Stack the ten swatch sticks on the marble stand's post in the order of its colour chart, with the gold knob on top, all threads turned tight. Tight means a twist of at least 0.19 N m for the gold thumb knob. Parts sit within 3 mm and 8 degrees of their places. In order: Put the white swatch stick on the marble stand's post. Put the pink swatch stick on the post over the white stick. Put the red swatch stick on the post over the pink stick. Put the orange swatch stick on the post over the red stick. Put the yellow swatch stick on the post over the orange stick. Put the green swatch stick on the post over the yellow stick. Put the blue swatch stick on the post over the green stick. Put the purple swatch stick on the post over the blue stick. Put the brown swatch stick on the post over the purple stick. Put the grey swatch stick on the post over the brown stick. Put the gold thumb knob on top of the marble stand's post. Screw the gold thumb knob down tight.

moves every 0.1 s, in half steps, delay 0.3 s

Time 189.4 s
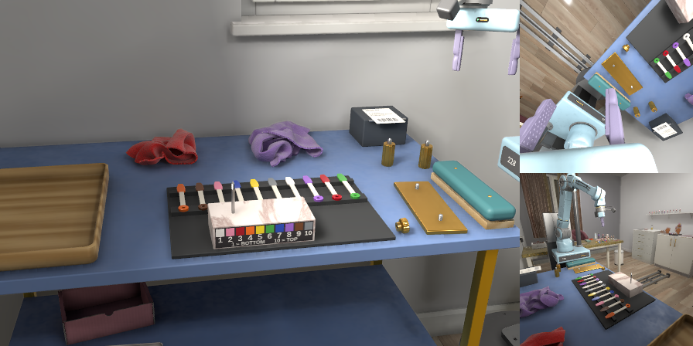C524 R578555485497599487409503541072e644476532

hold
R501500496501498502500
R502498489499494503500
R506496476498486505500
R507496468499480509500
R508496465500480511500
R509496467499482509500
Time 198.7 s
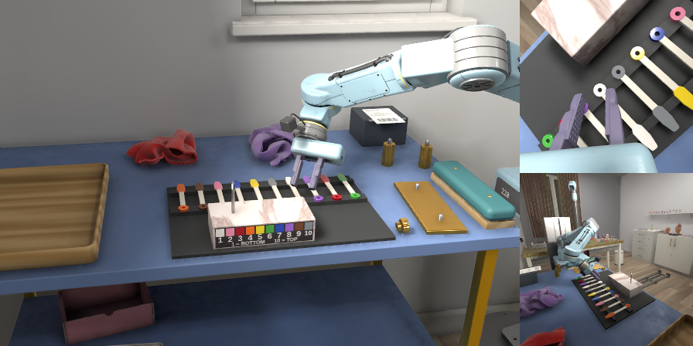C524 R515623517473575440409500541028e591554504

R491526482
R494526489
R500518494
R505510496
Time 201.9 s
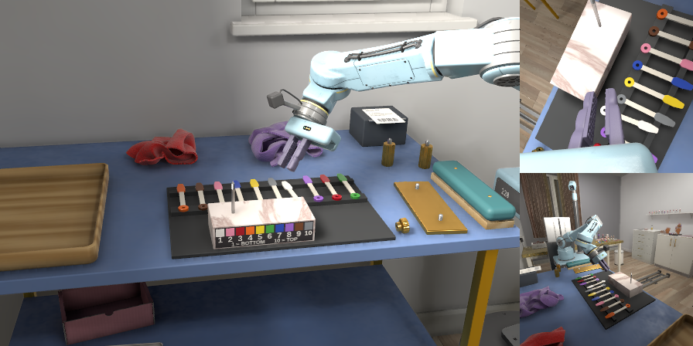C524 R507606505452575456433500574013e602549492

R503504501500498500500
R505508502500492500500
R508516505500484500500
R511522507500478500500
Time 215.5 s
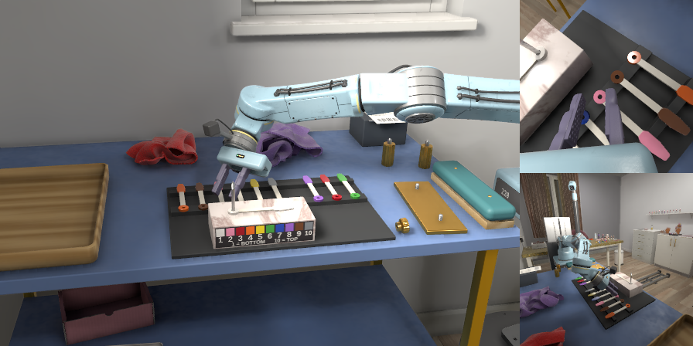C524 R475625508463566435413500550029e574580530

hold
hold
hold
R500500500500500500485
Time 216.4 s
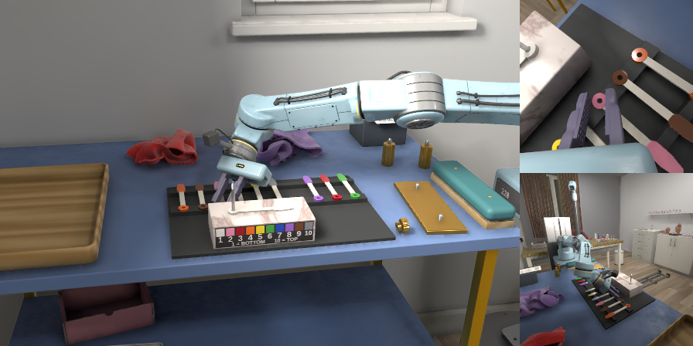C524 R476628507462566435413500550019e575581529

R500500500500500500493
R500500500500500500504
hold
hold
hold
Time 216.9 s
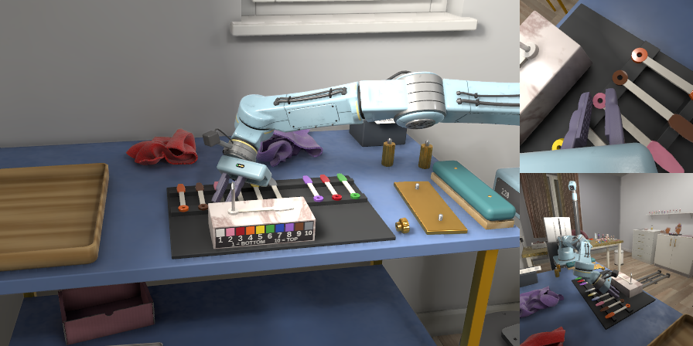C524 R476628507462566435413500550018e575581529

hold
R500482500500502500500
R501462497500506500500
R505448490500518500500e518454451
R505444485500528500500e531446429
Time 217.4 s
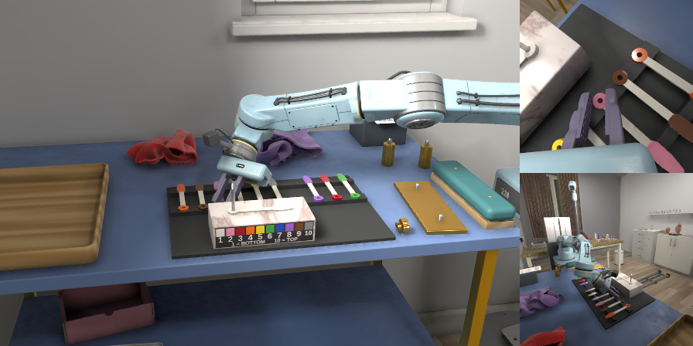C524 R476627507462566435414500551019e575580529

R508440480501534502500
R508438482501536502500
R508444480500536500500
R508450480500538500500
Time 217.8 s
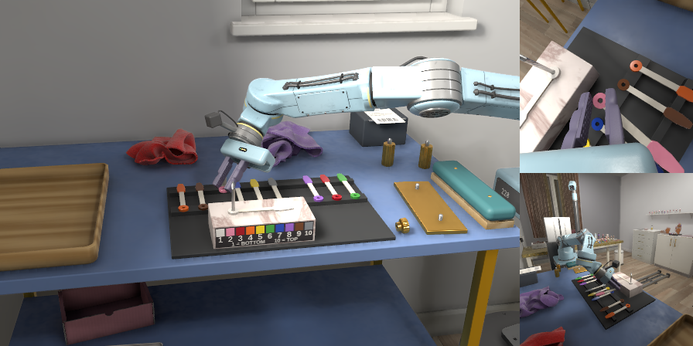C524 R477615504451566443424500565019e581569516

R508460482500538500500
R510468481502536499500
R508480482502536499500
R510488481500538500500
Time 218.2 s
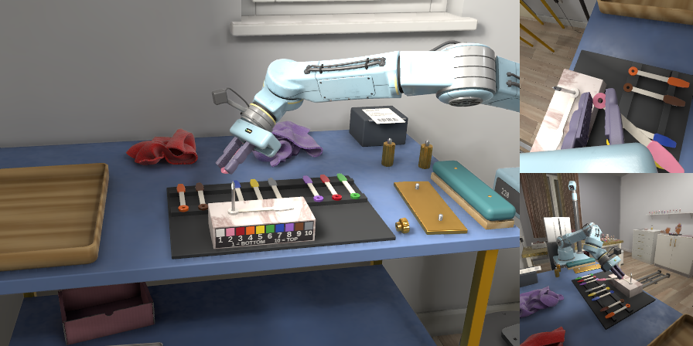C524 R479604500437565458445500584019e590561502

R510496481500538500500
R511500483500536500500
R511500483501536502500
R511500483503536501500
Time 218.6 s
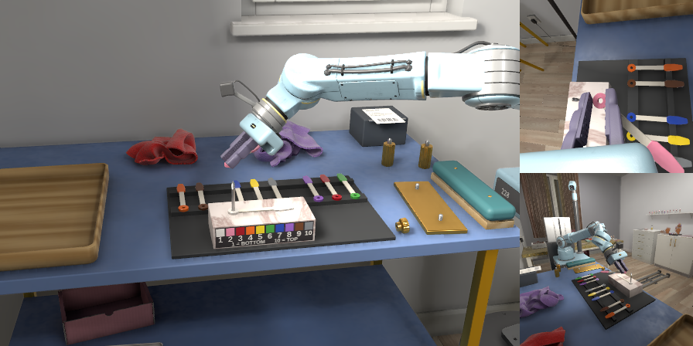C524 R481601496428566477470501596019e597561491

R512500481502536499500e520536463
R513502483500538500500
R513502483500538500500
R513500483500536500500
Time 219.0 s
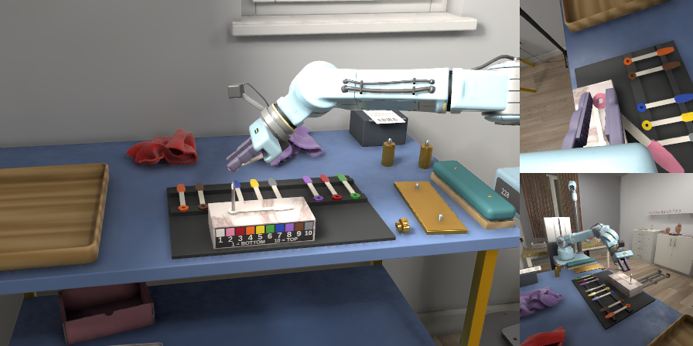C524 R483601492425566498497500600019e602567482

R512500481500536500500
R513500483498538501500
R513500483498536501500
R512500485500532500500
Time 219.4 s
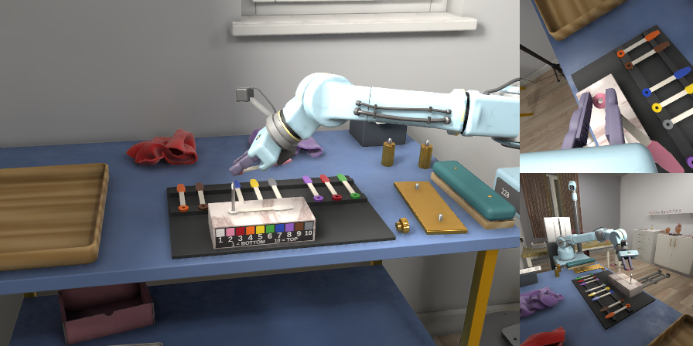C524 R486601489427566518524499597019e605574478

R510500488500526500500
R508502493500520500500
hold
hold
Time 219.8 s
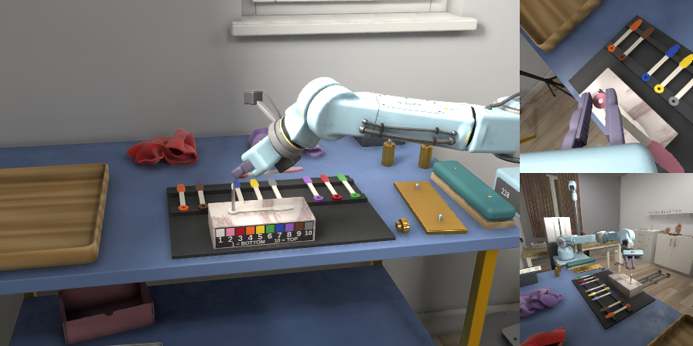C524 R489601486433566534544500590019e603578478

hold
R483498506501502508500
R471498513503504514500
R475504513502504512500
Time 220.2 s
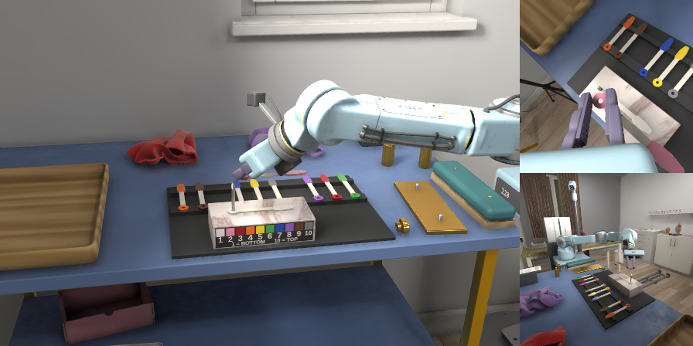C524 R489601485435566538550500587019e602579479

R489506504
R497508499
R500510500
R502514499
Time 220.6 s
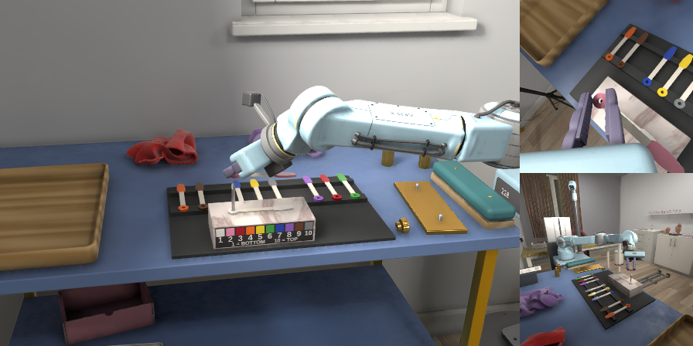C524 R485601487431560540552502585019e599582482

R502516499
R502526499
R502534499
R500544500500500494500
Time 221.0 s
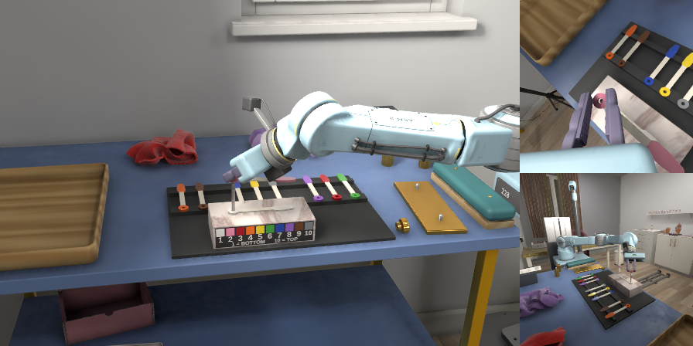C524 R485604487431560540552502586019e600583481

R500540500497500491500
R498538501497500491500
R500536500499500496500
R501526502
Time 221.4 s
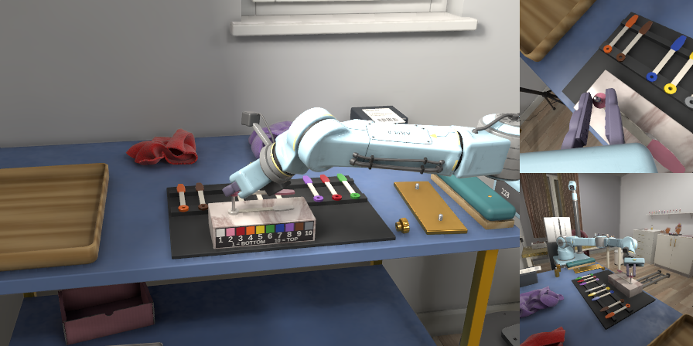C524 R485612487433563539552502585019e599587482

R501512502
hold
hold
R501500502
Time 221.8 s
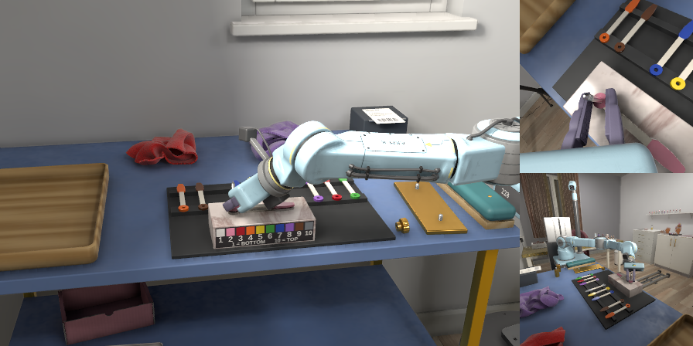C524 R485618487434564539552502586019e599589482

hold
R501500502500500500510
hold
hold
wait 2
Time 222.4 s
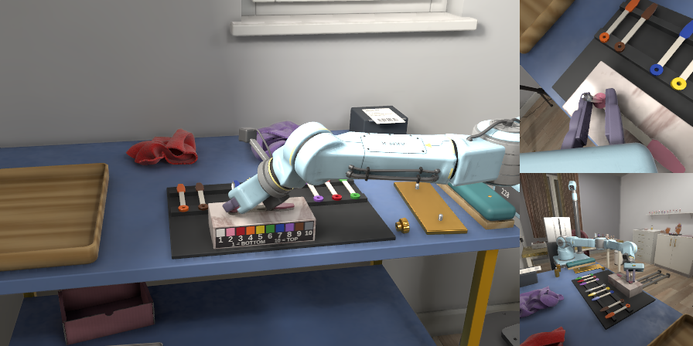C524 R485618487434564539552502586025e599590482

R501498504
R504494505
R504484501500496500500
R505472496500492500500
R507462491501482497500
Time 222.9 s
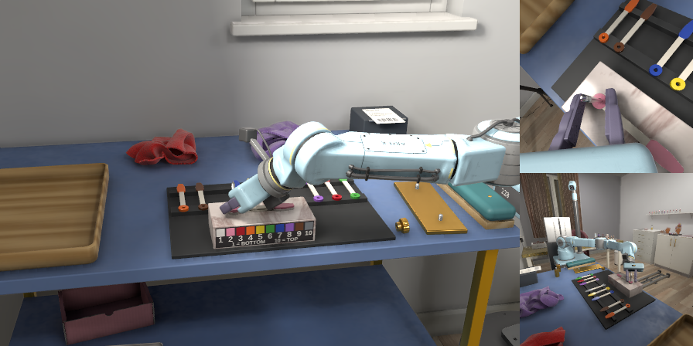C524 R485618488434564539552501586029e599589481

R512456487501472497500
R514454486501466497500
R517454489501464497500
R524468502501464496500
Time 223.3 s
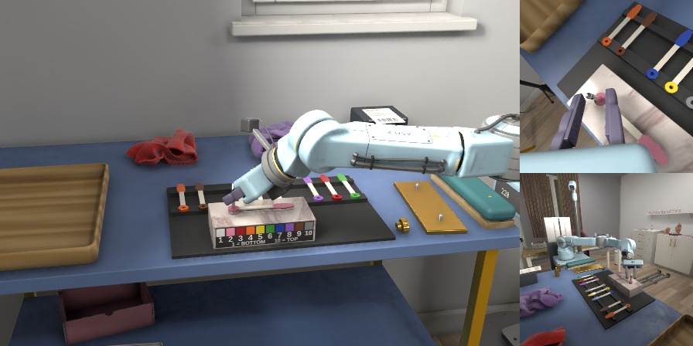C524 R486611487431565533543500590029e604583477

R531486514502464495500e533446486
R535500526503466497500e527458488
R535510532503466497500e523462494
R537514537503466497500
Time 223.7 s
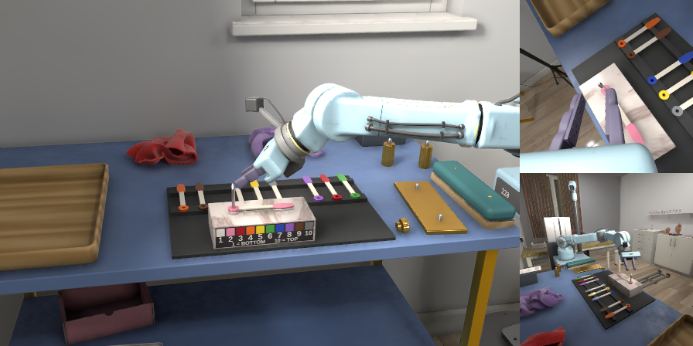C524 R491603486426566514518499598029e611571473

R540514539501466497500
R542514540501464496500
R543516542502464495500
R543516542503464497500
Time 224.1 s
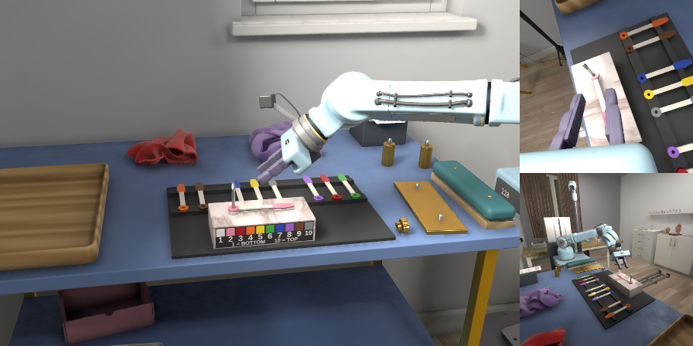C524 R499605493426568496493498600029e615561473

R544516539502462495500
R542516538502462495500e482474528
R541518536502464495500
R541520532502464495500
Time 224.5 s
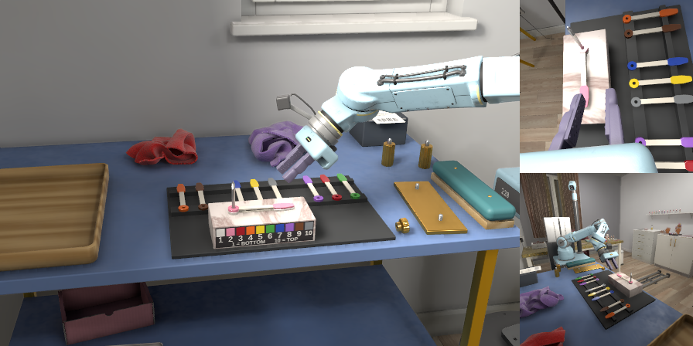C524 R509609501432570478467497594029e614552478

R539520530501464496500
R538520529501464496500
R539520526502464495500
R539520524502464495500
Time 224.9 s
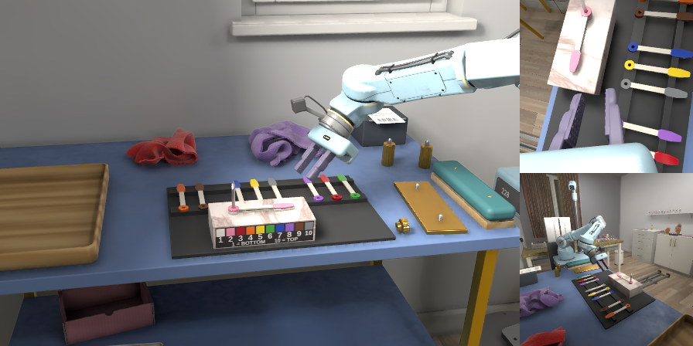C524 R518612509442572462442497582029e609548485

R539520524501462496500
R537518525501464496500e473502531
R537518525503466497500
R531518521503472497500
